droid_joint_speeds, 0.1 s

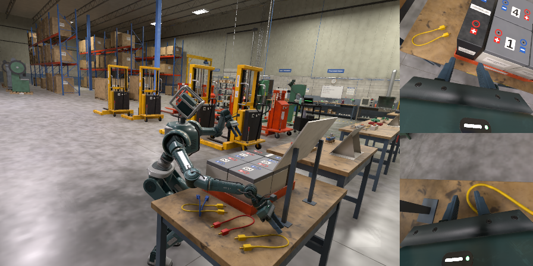R joints 55 53 -43 54 50 -44 17, 665 -574 41, 71 -25 -66, -33 -94 0, 36. L joints 74 53 -32 126 81 -99 34, 436 195 295, 60 -32 -73, -48 -88 -1, 50. Torso joints 245. Base. Camera 423 -1536 665, -16 96 -22, 98 18 7

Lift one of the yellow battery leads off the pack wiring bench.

[-0.03, -0.11, 0.00, -0.19, 0.00, 0.15, -0.08, 0.67, -0.01, 0.01, 0.00, 0.00, 0.00, 0.01, -0.01, 0.54, 0.000, 0.000, 0.000, 0.00]
